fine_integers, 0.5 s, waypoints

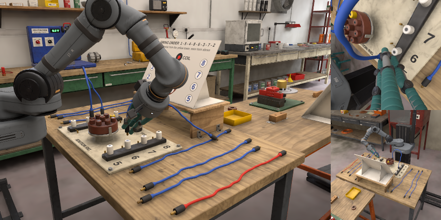R 398 -184 117, -7 70 -71, 90 -26 -35, 20. Base. Camera -46 -970 446, 58 76 -29, 79 -61 -1
39839,-18354,11690,-20162,-13128,-4505,1978,0,0,0

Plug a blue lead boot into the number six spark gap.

39756,-18363,11269,-20230,-13123,-4497,0,2,-1,0
